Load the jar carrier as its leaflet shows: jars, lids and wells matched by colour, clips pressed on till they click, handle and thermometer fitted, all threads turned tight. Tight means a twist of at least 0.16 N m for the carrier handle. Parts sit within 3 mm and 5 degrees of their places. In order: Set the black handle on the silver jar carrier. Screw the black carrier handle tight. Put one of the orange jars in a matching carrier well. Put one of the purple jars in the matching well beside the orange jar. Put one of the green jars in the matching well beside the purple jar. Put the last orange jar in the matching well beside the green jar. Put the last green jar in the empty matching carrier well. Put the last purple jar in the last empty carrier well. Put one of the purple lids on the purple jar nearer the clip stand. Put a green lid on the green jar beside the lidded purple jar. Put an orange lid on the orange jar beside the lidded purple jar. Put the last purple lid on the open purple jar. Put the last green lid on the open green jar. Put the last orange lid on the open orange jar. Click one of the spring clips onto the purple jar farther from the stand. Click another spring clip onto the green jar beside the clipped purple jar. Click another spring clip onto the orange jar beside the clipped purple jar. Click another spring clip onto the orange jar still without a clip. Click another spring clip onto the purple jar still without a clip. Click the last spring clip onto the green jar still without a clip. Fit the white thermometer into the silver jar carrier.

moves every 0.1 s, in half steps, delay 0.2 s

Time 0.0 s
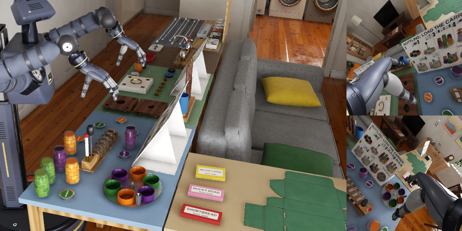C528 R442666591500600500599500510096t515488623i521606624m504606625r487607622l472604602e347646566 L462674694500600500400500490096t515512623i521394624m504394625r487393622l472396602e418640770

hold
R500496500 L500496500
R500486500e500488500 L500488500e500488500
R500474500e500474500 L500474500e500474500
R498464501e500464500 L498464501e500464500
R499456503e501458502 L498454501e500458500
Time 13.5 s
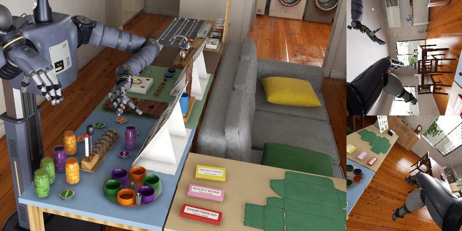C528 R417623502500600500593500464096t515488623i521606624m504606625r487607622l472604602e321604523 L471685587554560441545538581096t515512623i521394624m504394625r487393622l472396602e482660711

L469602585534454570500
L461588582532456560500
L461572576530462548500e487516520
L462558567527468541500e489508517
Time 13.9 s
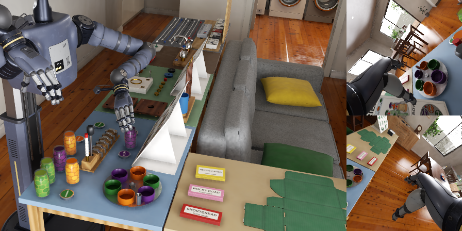C528 R417623502500600500593500464096t515488623i521606624m504606625r487607622l472604602e321604523 L463710607527593476493527596096t515512623i521394624m504394625r487393622l472396602e477667718

L466546556524472534500e491508514
L471534546518478525500e491508510
L479522534513486516500
L488512520508492510500
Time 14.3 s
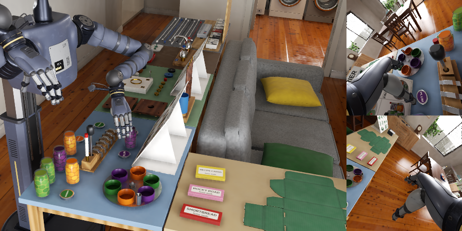C528 R417623502500600500593500464096t515488623i521606624m504606625r487607622l472604602e321604523 L456720620506600495470507595096t515512623i521394624m504394625r487393622l472396602e475669721

L495504509
hold
hold
hold
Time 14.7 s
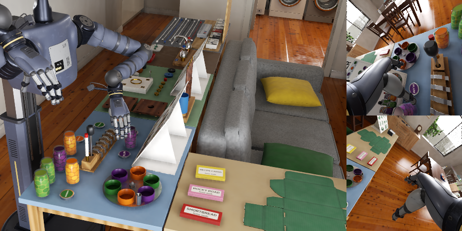C528 R417623502500600500593500464096t515488623i521606624m504606625r487607622l472604602e321604523 L453722624500600500465500594096t515512623i521394624m504394625r487393622l472396602e474669722

hold
Li501500500m501500500r500516501l500505503
Li502500500r500544493l502529507
Li502500500m502500500r502562465l507558492
Lr503548448l507559463
Lr502520457l504534452
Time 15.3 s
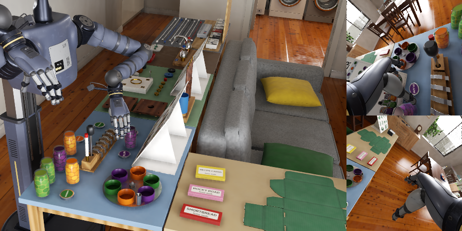C528 R417623502500600500593500464096t515488623i521606624m504606625r487607622l472604602e321604523 L453722624500600500465500594096t515512623i522395624m505394625r487425619l473415609e474669722

Lr501503481l501507467
Ll501499489
Lt500498501i501504501m500503500r500500496l500499496
L498496494500506500500t500489501i501514501m500511500
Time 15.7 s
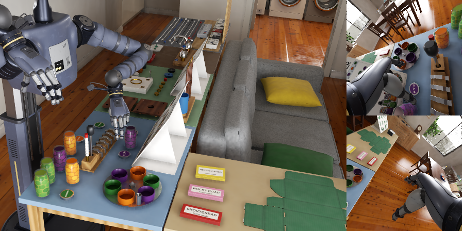C528 R417623502500600500593500464096t515488623i521606624m504606625r487607622l472604602e321604523 L453722624500600500465500594096t515512623i523394624m506394625r490460570l479462562e474669722

L495492487500516500500t500489501i500514501m500512500
L492484473500534500500t500487501i500511500m500512500
L487476462502550499500t500488500i500511500m500512500
L484468455500560500500t500488500i500511500m500512500
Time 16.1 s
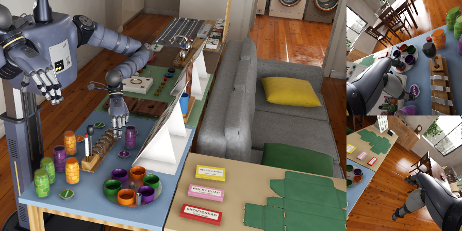C528 R417623502500600500593500464096t515488623i521606624m504606625r487607622l472604602e321604523 L452720621500600500478500597078t515500624i524409626m506406625r490460567l478461559e477667720

L479466452501564502500t500493500i500499500m500507500
L475466458501566502500t500490500i500504500m500505500r500500498
L472466466500566500500t499500500i500502500m500502500r500500499
L467466476498566501500t500497500m500503500
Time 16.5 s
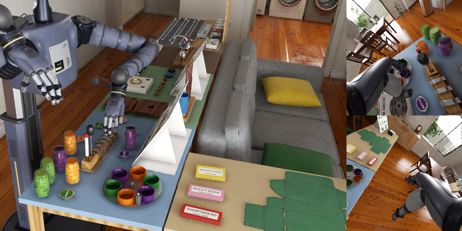C528 R417623502500600500593500464096t515488623i521606624m504606625r487607622l472604602e321604523 L447714611500600501525499597057t515488625i524415626m506417625r490460566l478461559e484656707

L461466488501566502500t500493499i500503499m500505499
L455466496500566500500t502476496i499510499m500512498r500500498l501499498
L450468505500566500500t500501500i500501500m501500500r500500501l501500500
L450474509501564502500m500497501r500500501e503494454
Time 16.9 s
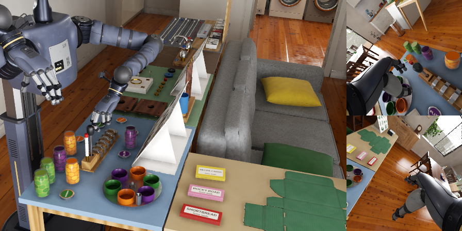C528 R417623502500600500593500464096t515488623i521606624m504606625r487607622l472604602e321604523 L441707607500600500563499577046t515483624i524421625m506422625r490460566l478461559e487650699

L452482510501560502500m500494501l500500501e501494448
L464498508500546500500t500505500
L478512504500528500500
L490512502501514502500
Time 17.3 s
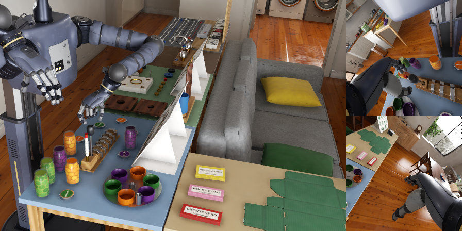C528 R417623502500600500593500464096t515488623i521606624m504606625r487607622l472604602e321604523 L430702609500600500591500541049t515485624i524421625m506421625r490460566l479461559e488648688

hold
hold
hold
L503516503499498498500t500497500i500503500m500502500
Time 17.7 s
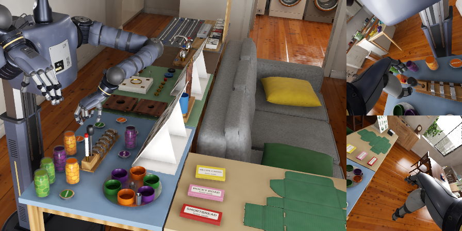C528 R417623502500600500593500464096t515488623i521606624m504606625r487607622l472604602e321604523 L428704609500600500595500532050t515486624i524421625m506421625r490460566l479461559e488650684

L508532503t500494500i500505500m500505500
L507538502i500505500
L504536500t500496500i500505500m500505500
L500530500t500496500i500505500m500505500
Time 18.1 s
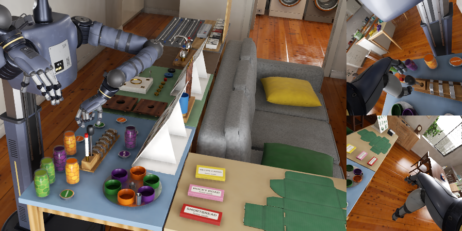C528 R417623502500600500593500464096t515488623i521606624m504606625r487607622l472604602e321604523 L429708610500600500594500533043t515482624i524425626m506424625r490460566l479461559e487651685

L498522501i500505500m500505500
L498512501t500496500i500505500m500505500
Lt500496500i500505500m500505500
Lt500496500i500506500m500505500
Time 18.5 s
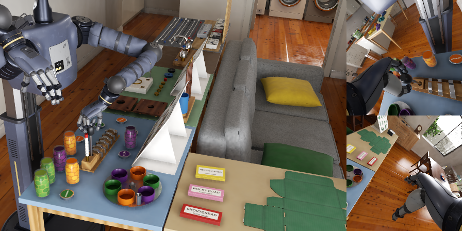C528 R417623502500600500593500464096t515488623i521606624m504606625r487607622l472604602e321604523 L429714610500600500594500533033t515478624i524431626m506430625r490460566l479461559e486655685

Lt500496500i500506500m500505500
Lt500497499i500502499m500501499
Lt500490498i499503499m500503499r500500498l500500499
L500498500t501484496i499505498m500505498r500500497l501500497
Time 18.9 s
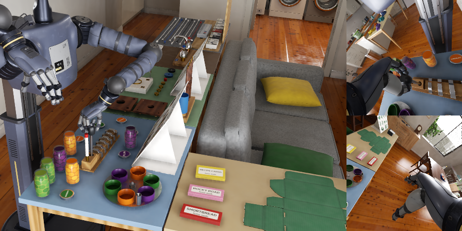C528 R417623502500600500593500464096t515488623i521606624m504606625r487607622l472604602e321604523 L429714610500600500594500533027t515477625i524436626m506434626r490460566l479461559e486656685

L500482500t501484496i499507498m500506498
L500460500t502484496i499509497m500509497r500500497l501499497
L500428500r500500497e509458501
L505408496500496500500l500500498e511442500
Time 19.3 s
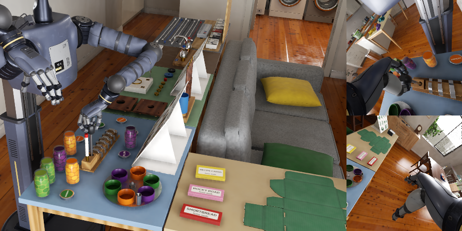C528 R417623502500600500593500464096t515488623i521606624m504606625r487607622l472604602e321604523 L429710610500600500594500533025t515474624i524435625m506434625r490460563l479461556e487654685

L524422480500482500500m499508497r500500497l500500498
L546450463501464502500
L566482444501448502500r500499497l500499498
L581508432500436500500
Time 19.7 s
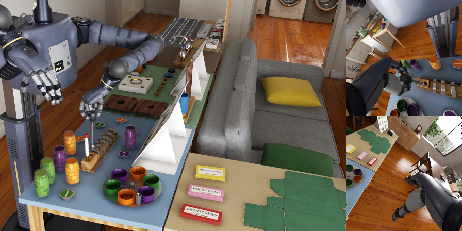C528 R417623502500600500593500464096t515488623i521606624m504606625r487607622l472604602e321604523 L433696607500600500591500542025t516474624i524435625m506434625r490460560l479460554e488645686

L587522427500432500500e500494496
L585524428499432498500r500499498l500499498e500488483
L585524428499432498500e499490477
L585524428499432498500e498494467
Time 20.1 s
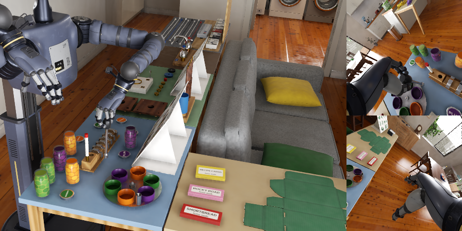C528 R417623502500600500593500464096t515488623i521606624m504606625r487607622l472604602e321604523 L450697592499600501562500579025t516474624i524435625m506435625r490459558l479459552e489643686

L582524429497434499500t501484496r499499499e496498463
L576522436497440499500e494502457
L556516452499454498500e494500464
L535510469499472498500e495498472
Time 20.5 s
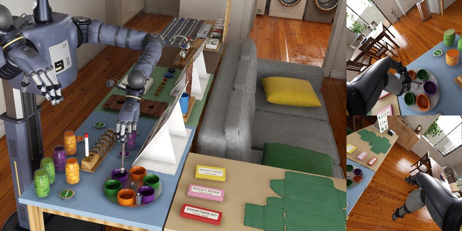C528 R417623502500600500593500464096t515488623i521606624m504606625r487607622l472604602e321604523 L470703575499600500511500599025t515474624i524435625m506435625r490458556l478458551e488642676

L516504485499486498500e497500488
L506500498
hold
hold
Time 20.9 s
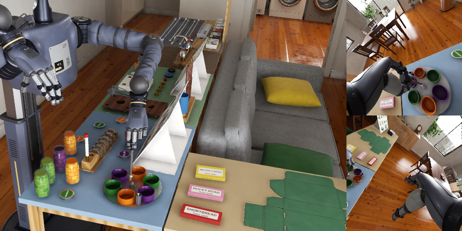C528 R417623502500600500593500464096t515488623i521606624m504606625r487607622l472604602e321604523 L475704571499600500498500600025t515474624i524435625m506435625r490458556l478458551e487642673

L503506503
L509512505
L507514506
L503510503
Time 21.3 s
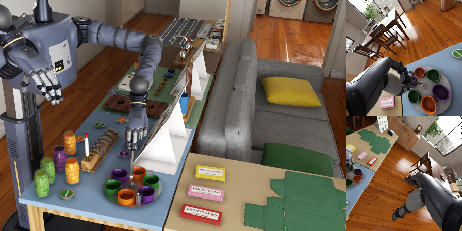C528 R417623502500600500593500464096t515488623i521606624m504606625r487607622l472604602e321604523 L475705571500600500498500600025t515474624i524435625m506435625r490458556l478458551e487642673

L501506502
hold
hold
hold
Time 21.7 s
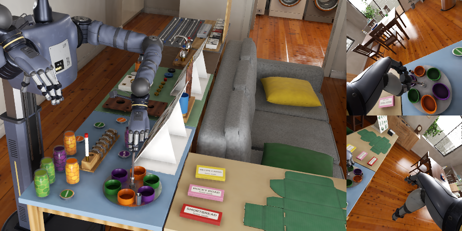C528 R417623502500600500593500464096t515488623i521606624m504606625r487607622l472604602e321604523 L476707572500600500498500600025t515474624i524435625m506435625r490458556l478458551e487644674

L501498502
L503500501
L503506501
L501510502
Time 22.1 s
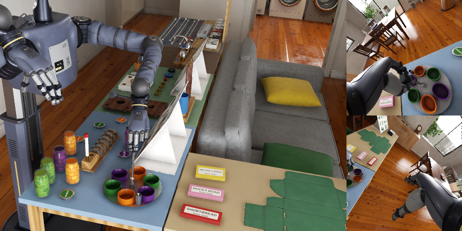C528 R417623502500600500593500464096t515488623i521606624m504606625r487607622l472604602e321604523 L476707572500600500498500600025t515474624i524435625m506435625r490458556l478458551e487644674

L500512500
L500510500
L500506500
hold
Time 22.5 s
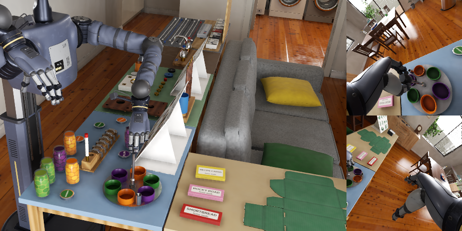C528 R417623502500600500593500464096t515488623i521606624m504606625r487607622l472604602e321604523 L477710572500600500498500600025t515474624i524435625m506435625r490458556l478458551e487645674

hold
hold
L499500503499524498500
L496500500500550500500t499486496i498511497r500499500
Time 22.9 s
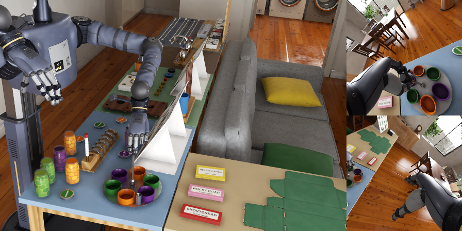C528 R417623502500600500593500464096t515488623i521606624m504606625r487607622l472604602e321604523 L476710571500600500498500600024t516473624i524434625m506434625r490458556l478458551e487646674

L496500500500562500500
L496500501500568500500
L497500503500572500500
L499500503500582500500
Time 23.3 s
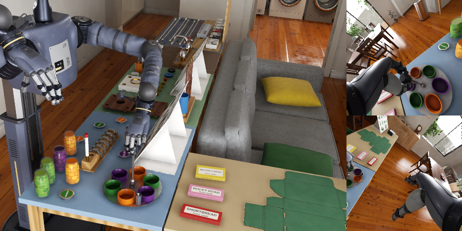C528 R417623502500600500593500464096t515488623i521606624m504606625r487607622l472604602e321604523 L476710571500600500533500594024t515474624i524434625m506434625r490457556l478458551e486648672

L500500504500594500500
L500500504500600500500
L500500504500602500500
L500500504500584500500t503485496i498509498m501508497
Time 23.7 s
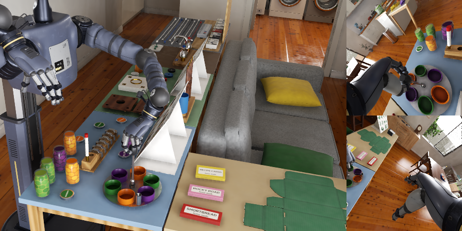C528 R417623502500600500593500464096t515488623i521606624m504606625r487607622l472604602e321604523 L476710572500600500583500555024t514474624i524435625m505434625r490457556l478458551e481655661

L500498504502544499500
L500498504
hold
hold
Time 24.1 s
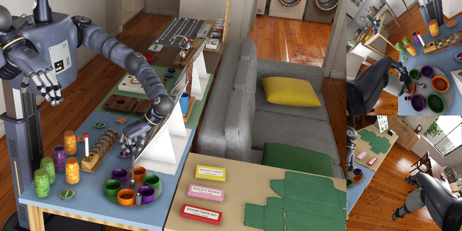C528 R417624502500600500593500464096t515488623i521606624m504606625r487607622l472604602e321604523 L476710572499600500599501510025t514475624i523436626m506435625r490457556l478458551e471653642

L503500501499498498500t502491498i500504499m500504499
L504500499499488498500t501499500i500501500m500501500
L504502499501454497500t500501500i500499500m500499500e534506553
L504502500502418499500t500503500i499497500m500497500
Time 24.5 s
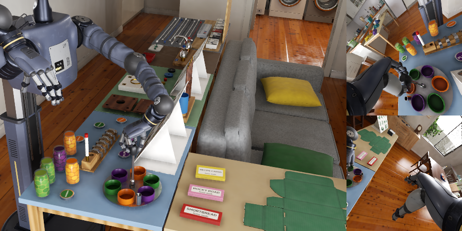C528 R417624502500600500593500464096t515488623i521606624m504606625r487607622l472604602e321604523 L476710571500600500599501512025t515475624i524436626m506435625r490457556l478458551e471653641

L505500502500400500500t500503500i499496500m500496500
L503498503498396501500t500504500i500493500m500494500r500501502l500501501e547496608
L501498502498404501500t500501500i500494499r500503503l500501504
L500498500497414499500r500502506l500501503
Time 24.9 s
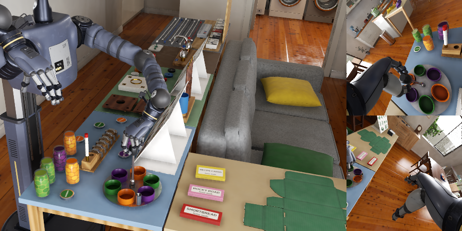C528 R417623502500600500593500464096t515488623i521606624m504606625r487607622l472604602e321604523 L476711571500600501575499566033t514479624i523431626m506431626r490457556l478458551e480655658

L499500498497422499500t501499500i500499500r500500505l501501505
L497500499498426501500r500500503
L498500501498430501500i500501500r500500502l500500503e504498516
L498500501500428500500r500500502l500500502e494544513
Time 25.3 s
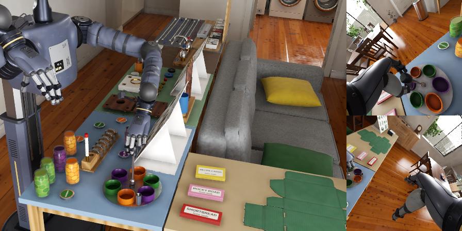C528 R417623502500600500593500464096t515488623i521606624m504606625r487607622l472604602e321604523 L476711571500600501515499599038t515479624i523426626m506427626r490459562l478460556e486647673

L500500500500418500500r500500502e488554498
L502498499500410500500r500500502
L502498499500402500500l501500501
L502500499500396500500
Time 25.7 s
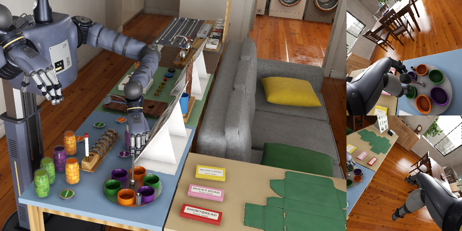C528 R417623502500600500593500464096t515488623i521606624m504606625r487607622l472604602e321604523 L476711571500600500465499594037t515479624i523427625m506427626r490459564l478460558e485654674

L500500500499394498500r500501501e468522424
L500500500502400499500l500501501
L498500501504434499500
L499502503504474499500
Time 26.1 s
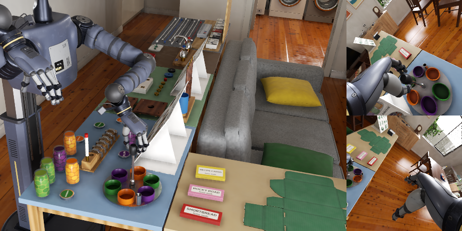C528 R417623502500600500593500464096t515488623i521606624m504606625r487607622l472604602e321604523 L476710571500600499410500543037t515479624i523427625m506427626r490460566l479460559e480660662

hold
hold
hold
hold
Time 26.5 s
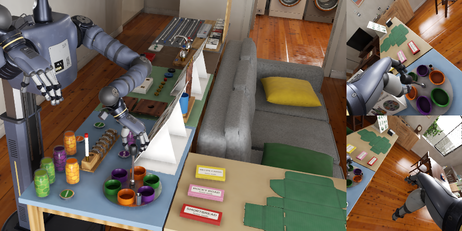C528 R417623502500600500593500464096t515488623i521606624m504606625r487607622l472604602e321604523 L477710571500600500403500525037t515479624i523427625m506427626r490460566l479461560e476662655

L499500498500460500500t500495500i500504500m500506500e482498466
L499500498500422500500e468486435
L497500499500422500500t500501500i500504500m500506500e470476434
L499498498500440500500i500504500m500506500e475480452
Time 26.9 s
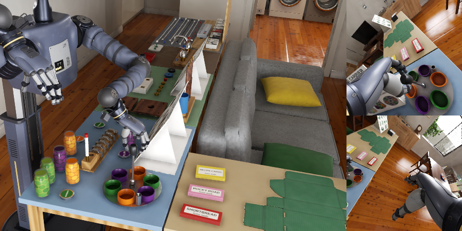C528 R417623502500600500593500464096t515488623i521606624m504606625r487607622l472604602e321604523 L476711571500600500400500497031t514477624i523430625m506431626r490460566l479461560e473661649

L500498500500462500500i500504500m500506500
L499498503500482500500t500501500i500504500m500501499e492490484
L499500503500502500500i500504500
L498500501500522500500t500499500i501500500m500503499
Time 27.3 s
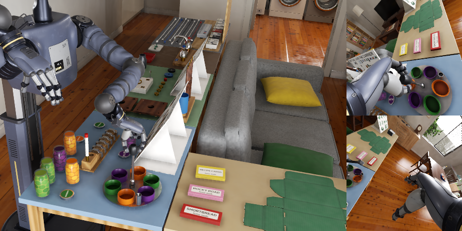C528 R417624502500600500593500464096t515488623i521606624m504606625r487607622l472604602e321604523 L476710571500600500406500467030t515479624i523434625m507434627r490460566l479461560e469659642

L500500500500548500500t501493499i500502499m500506499r500500499l500500499
L499500498500572500500t501487498i499505499m499508498r500500497l501500497e539480551
L500500500500592500500t501484496i499507498m499509496e545490570
L500498500501606502500r500500497l501499497
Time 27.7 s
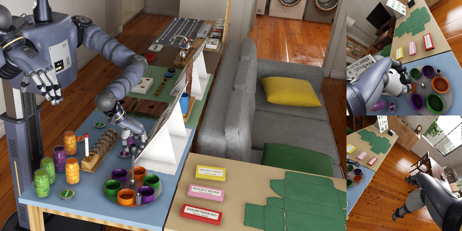C528 R417623502500600500593500464096t515488623i521606624m504606625r487607622l472604602e321604523 L477711571500600500400500499026t515477624i524435625m506436626r490460565l479461559e475655648

L500498500500612500500t500485497i499508498m500510497r500500497l501499497
L498498501500612500500
L498498501498604501500r500500497l500500498
L498500501499596503500m500510496r500499497l500500498
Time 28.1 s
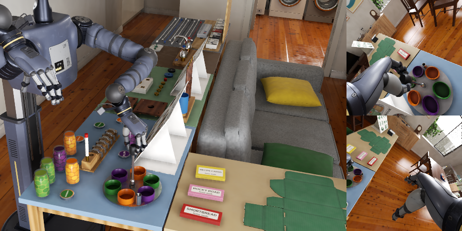C528 R417623502500600500593500464096t515488623i521606624m504606625r487607622l472604602e321604523 L476711571500600501431500572025t516476624i524436625m506436626r490460561l479460555e483653666

L498500501499588503500e512472532
L499498503498576501500r500499498l500499498
L501498502498570501500
L501498502501568502500
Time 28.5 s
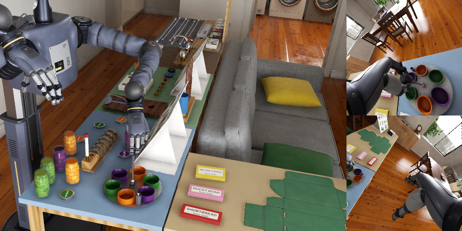C528 R417623502500600500593500464096t515488623i521606624m504606625r487607622l472604602e321604523 L476711571501600500490500599025t516475624i524436625m506436626r490459558l479460553e486648673

L501498502501570502500t499485496r500499499l500499499
L501498502501570502500
L501498502501572502500e485522461
L501500502500584500500t498486496r499499499
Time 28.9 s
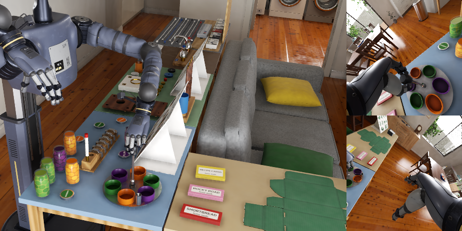C528 R417623502500600500593500464096t515488623i521606624m504606625r487607622l472604602e321604523 L476711571501600500535500594025t516475624i524436625m506436626r490459557l478459552e486650672

L501500502500598500500
L501498502503602501500
L501500502503600501500
L501498502501578502500
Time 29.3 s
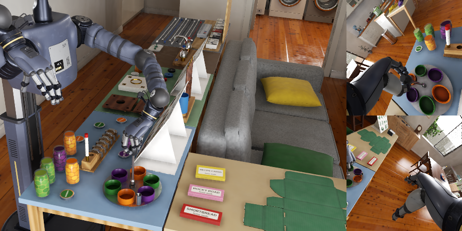C528 R417623502500600500593500464096t515488623i521606624m504606625r487607622l472604602e321604523 L476711571501600499585500552025t516475624i524436625m506436626r490458556l478458551e481655659

L501496502503538501500
hold
hold
hold
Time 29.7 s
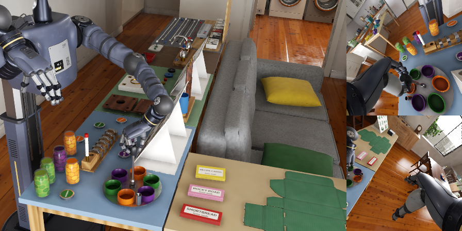C528 R417624502500600500593500464096t515488623i521606624m504606625r487607622l472604602e321604523 L476711571499600500599501510025t516476624i524436625m506436626r490458556l478458551e471653641

L503498501502498499500t499493498i500504499m500505498
L503500501502488499500t501500500i500500501m500501500e511494513
L503500501500454500500t500502500i500498500m500499500
L503500501500418500500t500503500i499497500m500497500
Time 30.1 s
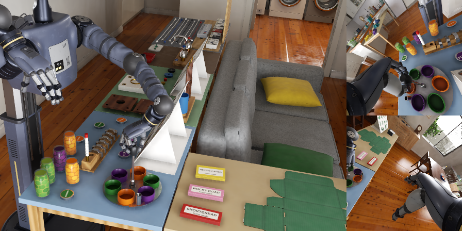C528 R417623502500600500593500464096t515488623i521606624m504606625r487607622l472604602e321604523 L476711571500600500599500514026t515476624i524435626m506436626r490458556l478458551e471652642

L503500503500400500500t500503500i499497499m500496500e555512614
L501498504500396500500t500504500i500493499m500491499r500501502l500501501
L499496503499404503500t500501500i500494499m500493499r501503503l500501504e536472580
L497498499499416503500m500496499r500501506l500501503
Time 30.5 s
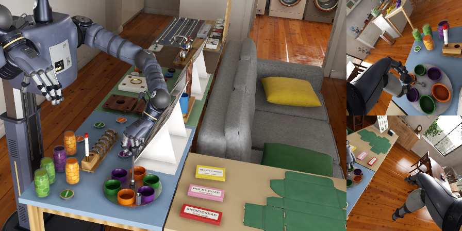C528 R417623502500600500593500464096t515488623i521606624m504606625r487607622l472604602e321604523 L476711571501600501569499572035t515480624i524430625m506431626r490458557l478459551e482654663

L499500498501424502500t500499500i500499500l501501505
L500500500498428501500r500500503l501501504
L499500503498432501500r500500502l501501504e507476517
L497500503501434502500i500501500r500500502e499522509
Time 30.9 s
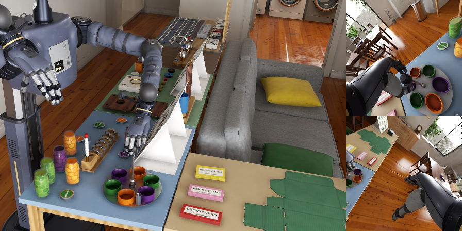C528 R417623502500600500593500464096t515488623i521606624m504606625r487607622l472604602e321604523 L476711571500600501523499597039t515480624i524426625m506426625r490459562l478460556e486647671

L498500501500424500500m500501500r500500502e492558501
L502500499499410498500r500500502l500500501
L504500499500400500500
L501498497500396500500r500500501
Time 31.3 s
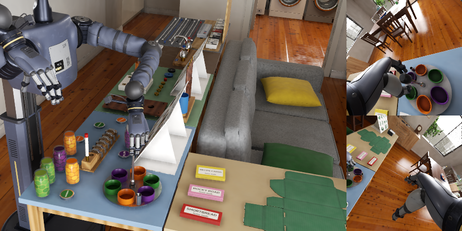C528 R417623502500600500593500464096t515488623i521606624m504606625r487607622l472604602e321604523 L476711572500600501469499595038t515480624i524427625m506427625r490460565l479461559e486650673

L499500498499394498500
L500500500501396497500e461524418
L501500502502426499500
L499500503502468499500
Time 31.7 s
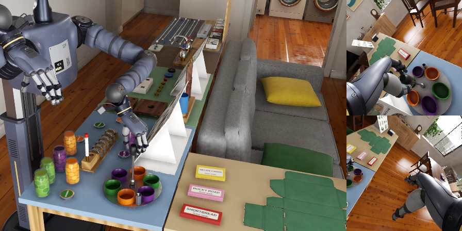C528 R417623502500600500593500464096t515488623i521606624m504606625r487607622l472604602e321604523 L476711571500600499412500547038t515480624i524427625m506427625r490460566l479461560e481657663

hold
L501500502
L501500502503498501500t500499500m500501500
L500500500503470501500t500496500i500504500m500505500
